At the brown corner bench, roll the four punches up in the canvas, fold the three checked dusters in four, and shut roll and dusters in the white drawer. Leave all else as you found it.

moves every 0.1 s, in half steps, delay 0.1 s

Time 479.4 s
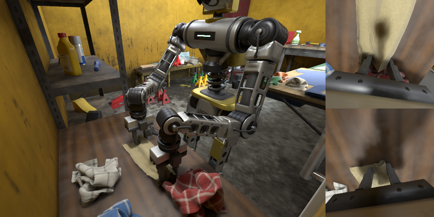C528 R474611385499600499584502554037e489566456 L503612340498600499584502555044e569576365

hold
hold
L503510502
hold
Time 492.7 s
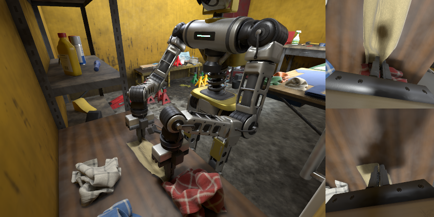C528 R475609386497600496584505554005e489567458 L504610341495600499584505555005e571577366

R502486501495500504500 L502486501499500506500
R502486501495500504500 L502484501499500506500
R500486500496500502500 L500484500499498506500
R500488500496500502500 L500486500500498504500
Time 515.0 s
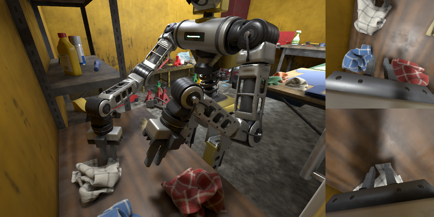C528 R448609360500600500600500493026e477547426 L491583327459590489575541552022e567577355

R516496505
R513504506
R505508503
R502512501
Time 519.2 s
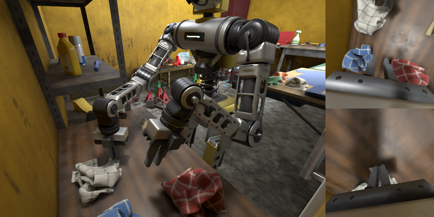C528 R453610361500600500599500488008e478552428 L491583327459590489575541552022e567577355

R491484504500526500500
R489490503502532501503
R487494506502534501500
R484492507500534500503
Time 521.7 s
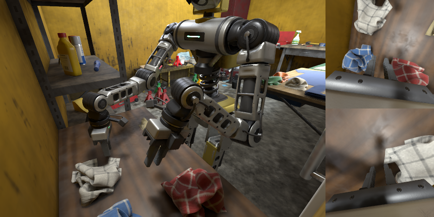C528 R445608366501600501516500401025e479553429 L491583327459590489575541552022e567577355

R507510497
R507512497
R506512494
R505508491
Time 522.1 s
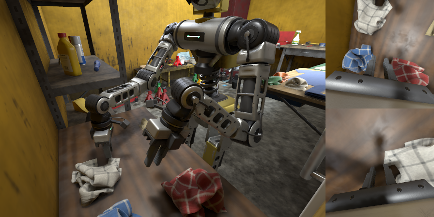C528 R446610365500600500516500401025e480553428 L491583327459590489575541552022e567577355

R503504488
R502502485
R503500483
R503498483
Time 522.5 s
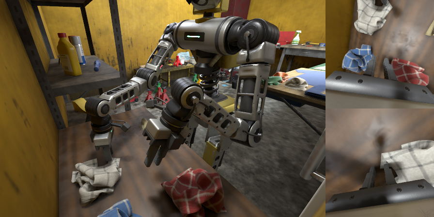C528 R447611362500600500516500401025e480550425 L491583327459590489575541552022e567577355

R502500485
R502500485
R502500489
R501500491
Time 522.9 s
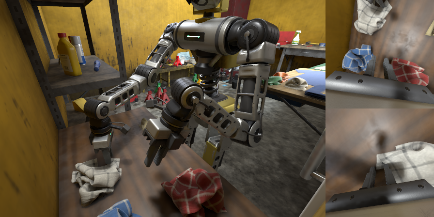C528 R447611359500600500516500401025e480546423 L491583327459590489575541552022e567577355

hold
R499500497
hold
hold
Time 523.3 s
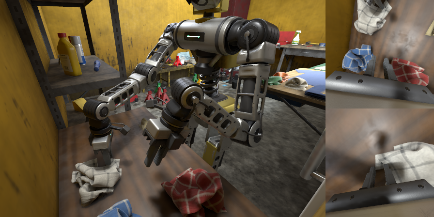C528 R447611358500600500516500401025e480544421 L491583327459590489575541552022e567577355

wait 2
R500502500493500500500
R500504500489500498500
R501506503494500499500
R500504500
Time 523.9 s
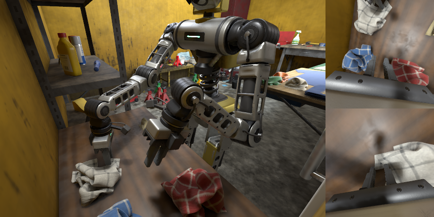C528 R447611358501600496516496401025e481548424 L491583327459590489575541552022e567577355

R500506500
hold
hold
hold
hold
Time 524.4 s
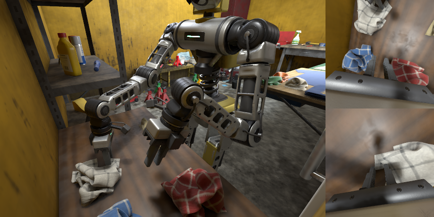C528 R447611358500600495516495401025e481548424 L491583328459590489575541552022e567577355

R500506500500500500497
R501506498498500499500
R501506498497500501504
R501506498496500500500
R502506497497500498490
hold
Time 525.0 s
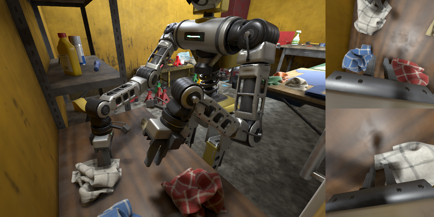C528 R447611358500600493516493402019e481550425 L491583328459590489575541552022e567577355

R500506496498500499496
R500506496496500500500
R502506497496500500497
R502506497
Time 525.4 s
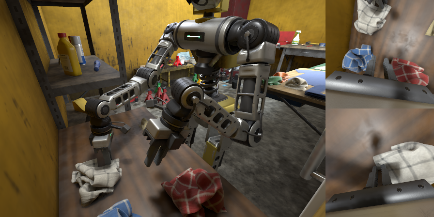C528 R447611357501600490516490402008e481550425 L491583328459590489575541552022e567577355

R502506497498500499497
R502506497
R502508497
R502506497
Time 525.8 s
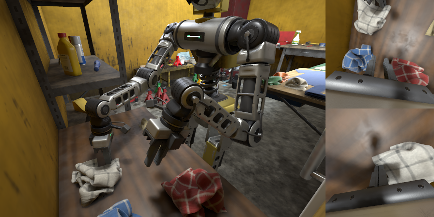C528 R447611356501599490516489402001e481550425 L491583328459590489575541552022e567577355

R502506497
hold
hold
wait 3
R500498500503500499506
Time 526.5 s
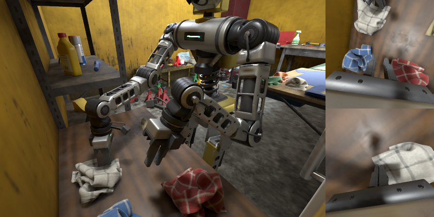C528 R448611355501599490516489402001e481549424 L491583328459590489575541552022e567577355

R500490500504498500512
R500480500509496501500
R500476500511494502500
R498484499e490480494
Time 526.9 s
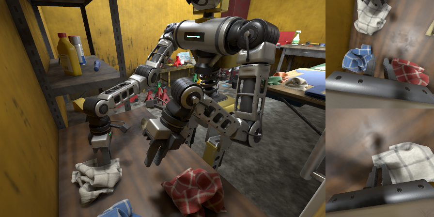C528 R448608355501600495518495402013e480545421 L491583327459590489575541552022e567577355

Re483490504
Re480494506
Re481494507
Re481492505
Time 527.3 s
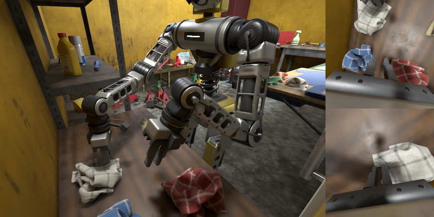C528 R447607356501600496519496402013e478544422 L491583327459590489575541552022e567577355

Re482488506
Re483488504
Re482488506
R502498497501498498511
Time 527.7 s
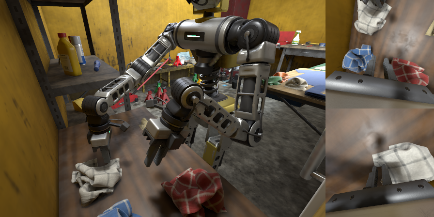C528 R447607355501600496519496402013e473541424 L491583327459590489575541552022e567577355

R507496485503490499500
R509494477504484500509
R508496484503488502500
R504498493502494501500
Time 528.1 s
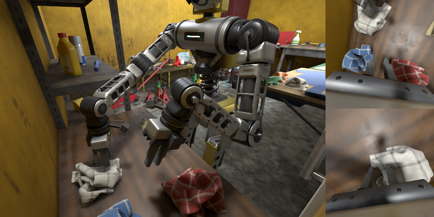C528 R449606352501600499527498404032e479533416 L491583327459590489575541552022e567577355

R498500499
hold
hold
hold
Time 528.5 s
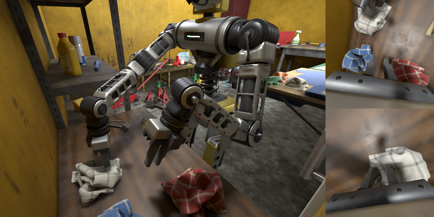C528 R449606352501600499528499404032e480531414 L491583327459590489575541552022e567577355

hold
R500504500
hold
R501502498
R500502500
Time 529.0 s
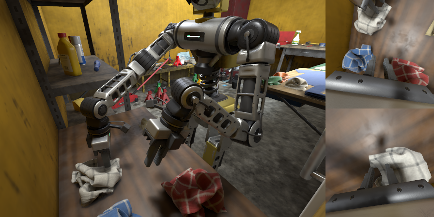C528 R449607352501600499528499404032e481530414 L491583327459590489575541552022e567577355

R500504500500500500500
R500504500
hold
hold
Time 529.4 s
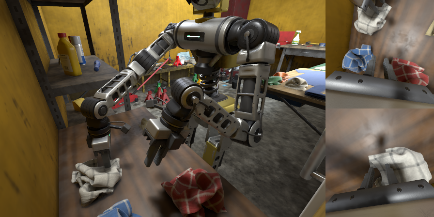C528 R449607352500600498528498404032e481531414 L491583327459590489575541552022e567577355

hold
R499496497499500506500
R502492497497498512497
R507492500495496520500e461552556
R515494498492496525500
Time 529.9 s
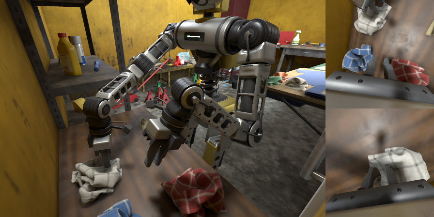C528 R449606351494600497529499404029e475539422 L491583328459590489575541552022e567577355

R518500497493494524500
R518504494495494520500
R512510496
R504516498
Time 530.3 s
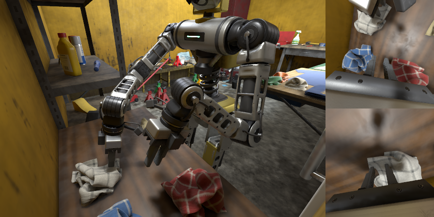C528 R453606351477597491533499405029e473545427 L491583327459590489575541552022e567577355

R501518498500500500500
R501516498
R500510500
hold
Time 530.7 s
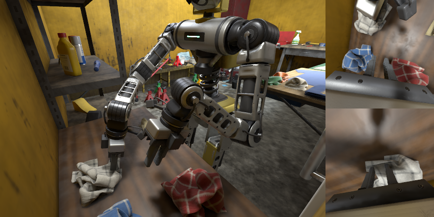C528 R453610351477597491532499405029e474545426 L491583327459590489575541552022e567577355

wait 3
R500502500
hold
R500502500
R500504500
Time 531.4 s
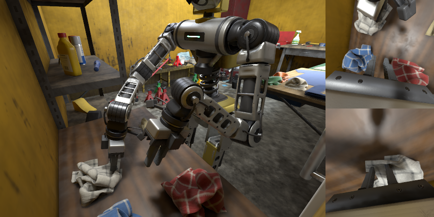C528 R453610351477597491532499405029e475546426 L491583327459590489575541552022e567577355

hold
hold
hold
R500502500500500500496
R500504500
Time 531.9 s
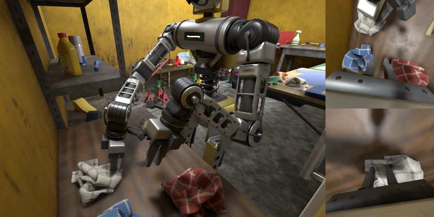C528 R453610351477597491533499405028e475546426 L491583328459590489575541552022e567577355

R499504502500500500497
hold
R499504502502500501497
hold
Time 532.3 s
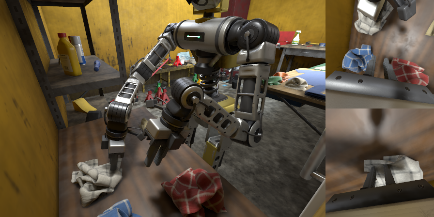C528 R453610350477597491533499406019e475546426 L491583327459590489575541552022e567577355

hold
hold
R499504502500500500496
hold
R499506502501500498497
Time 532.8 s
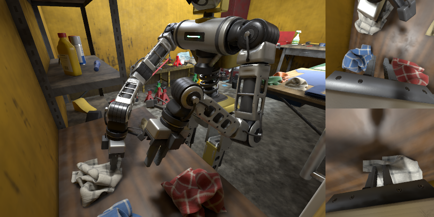C528 R453610350477597490533498406016e475546426 L491583327459590489575541552022e567577355

hold
R499504502502500501497
hold
R498506503502500501497
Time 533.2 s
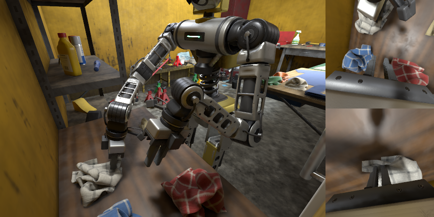C528 R453610350477597490533499406010e475546426 L491583327459590489575541552022e567577355

hold
R498506503500500500504
hold
R499504502503502499495
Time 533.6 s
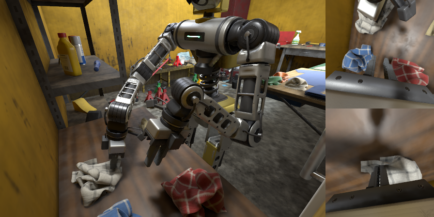C528 R453610350477597490533498406005e475546426 L491583327459590489575541552022e567577355

hold
hold
R498506503500500500500
hold
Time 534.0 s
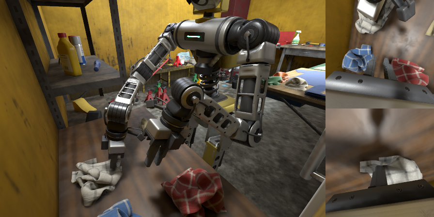C528 R453610350477597491533499405000e475545426 L491583327459590489575541552022e567577355

R499504502
hold
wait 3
R498496503501496498510
R500488504501492498509
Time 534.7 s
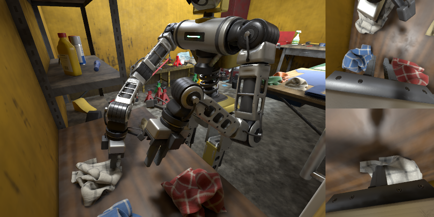C528 R453610350477597491533499406000e474546426 L491583327459590489575541552022e567577355

R501478503502488497500
R502474504503484495504
R500480504504480498500
R501490506504474498503
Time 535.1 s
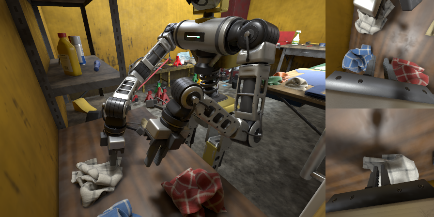C528 R453606351481598490543499410012e472545428 L491583327459590489575541552022e567577355

R501496506507470497500
R501498506507468497500
R503498507506466499500
R502498508506466499505
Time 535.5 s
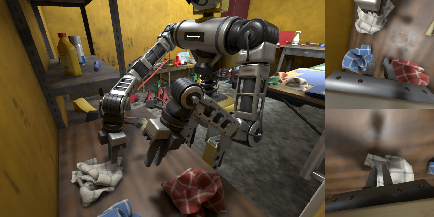C528 R453605352485598491560502420015e470544429 L491583327459590489575541552022e567577355

R502498508506468499500
R502500508506468499503
R502500508506468499500
R503500507504466498503
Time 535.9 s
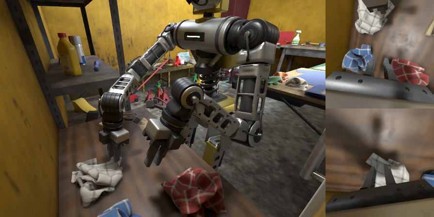C528 R454604354488599491580504440023e468544431 L491583327459590489575541552022e567577355

R503500507506466499500
R500500507506468499503
R500498507507468497500
R502500508507468497500
